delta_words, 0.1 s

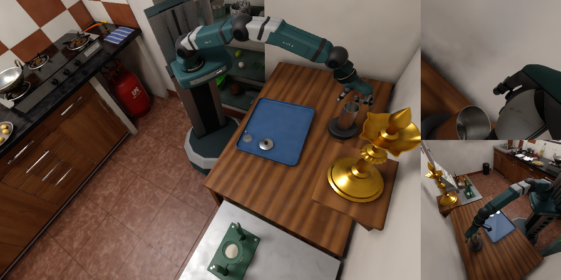R 439 773 638, 0 100 0, 87 0 -49, 71, tips 15 -11 123, 16 106 124, 6 44 77. Base. Camera 963, -17 81 56, 98 20 0

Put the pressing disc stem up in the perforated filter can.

R open 1t500500500i500500500m500499497 B500500500
